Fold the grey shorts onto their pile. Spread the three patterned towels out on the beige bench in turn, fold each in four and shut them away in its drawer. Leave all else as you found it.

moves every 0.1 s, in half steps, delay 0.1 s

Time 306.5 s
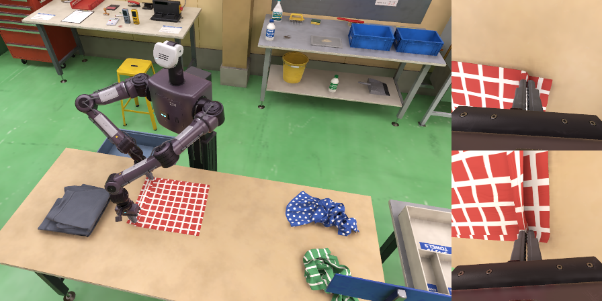C546 R396853531526597495405526516003e326743566 L386853459514599497402514517002e439748481

hold
hold
R501500502499500503506 L503498501501500502507
R501502502499500503513 L503500501501500502514
R499502503501500502500 L501500502501500502500
R497502502502500503517 L499500503499500503518
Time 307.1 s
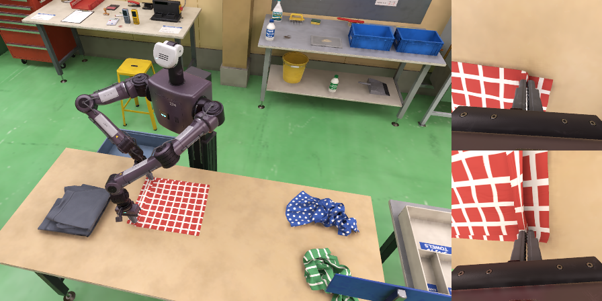C546 R396853531525597495404525516004e326743566 L386853459513599497402513517002e439748481

R491500501501500506500 L492500505501500506500
R485498502500500507505 L484498505502500511505
R477498505501500509500 L476498508502500511500
R471498506504500510504 L472498508502500511505
R472500508504500510500e495500508 L475498509502500511500
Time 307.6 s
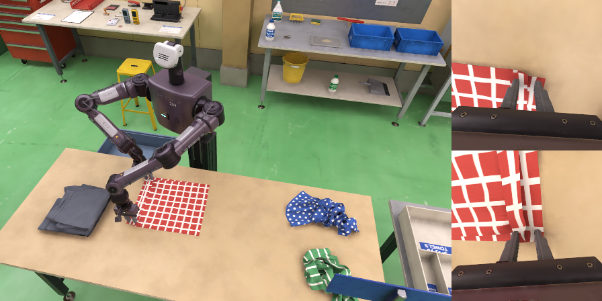C546 R392853531519598496403520516026e326742566 L382853460507600499402507517025e440748480

R476498508501502509500e496504512 L483496506502500511500
R484488505502508511500e498500504 L492488503502500511500
R485476502503514512504e501490494 L502476503501500509504
R489460502503518512500 L506460506503500508500
R492446503505518511500 L505444508503500508500
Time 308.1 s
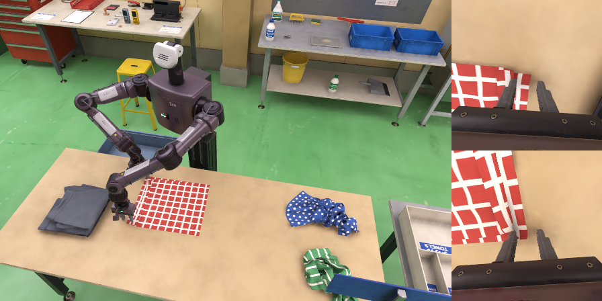C546 R385850533509600498403509524034e325740567 L377850462497600500401497517034e445745475

R493434504505518511500 L507432507500500507500
R493432504503516512500 L510430508501500506500
R497456502503510508500 L509456506
R500484500502504503503 L505486504501500502500
L503498501
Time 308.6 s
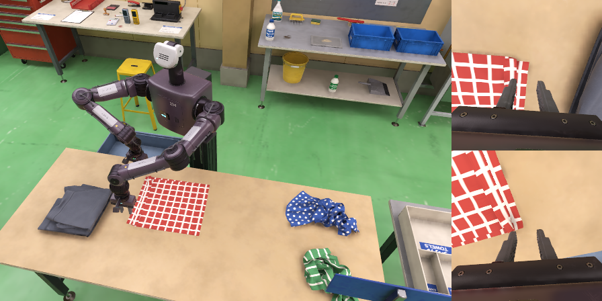C546 R383836533500600500407500536034e325734565 L378835463492600501402492517034e453738469

hold
hold
R504500502
hold
hold
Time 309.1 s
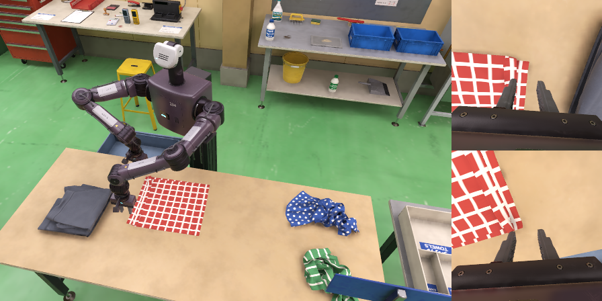C546 R383836533500600500407500537037e326734565 L378835463492600502402491517034e453738468

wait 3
R504498500 L504500502
R506498499
L503500501
hold
hold
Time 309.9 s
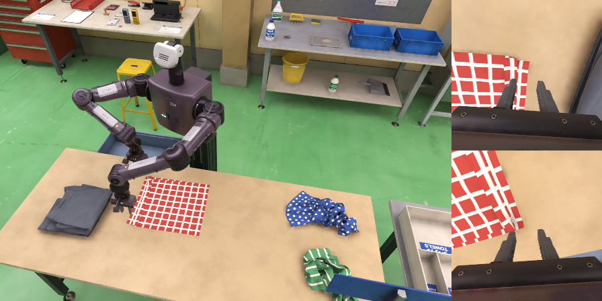C546 R384836533500600500407500537037e326734564 L378836463492600502402491517034e453738468

R527518483500488500500 L525518510500500496500
R550538464500476500500 L548536520499500491500
R562544456500472500500e547530421 L559544522498500489500
R557544459500474500500e549528431 L557546519498500489500
R536550478e534532460 L535552514498500494500
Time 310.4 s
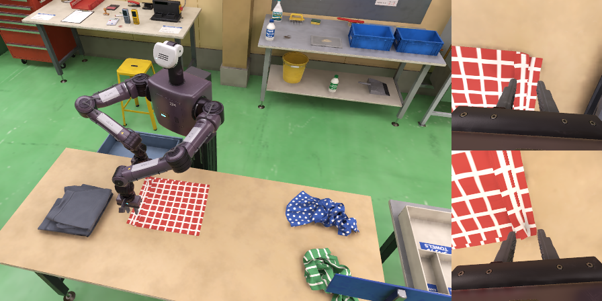C546 R394844525500600501402500520037e335740548 L388844467498600501401498517034e456742467

R511552495498496501500 L511554507
R499538503 L498536504
R498518504499500498500 L497516502
R498508501 L498506501
R497506502 L499506503
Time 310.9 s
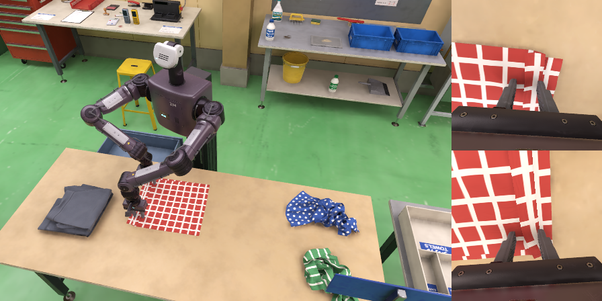C546 R396853523500600500401500516037e338745546 L390854468500600500401500517034e455747469

R488502503 L489504505
R477500505 L476500508
R470500509 L470498509500500500503
R470500509 L468498509500500500503
R472498508 L469498507500500500503
